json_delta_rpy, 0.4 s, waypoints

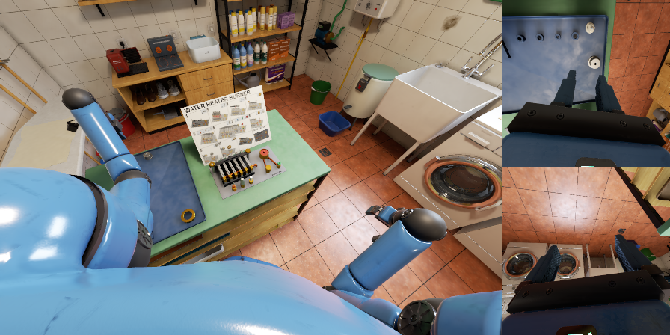R 389 -409 996, 37 -23 -90, 53 85 1, 94. L 467 686 1068, 11 13 -99, 88 45 16, 36. Base. Camera 100 17 1607, 55 13 -82, 23 -97 0

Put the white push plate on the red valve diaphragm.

{"right": {"position": {"x": 0.0, "y": -0.4, "z": -0.2}}, "left": {"position": {"x": 1.4, "y": 62.2, "z": 18.0}, "rotation": {"roll": -6.6, "pitch": 5.5, "yaw": 11.1}}, "base": {"forward": 0.1, "left": 0.0, "turn_left": 0.0}}
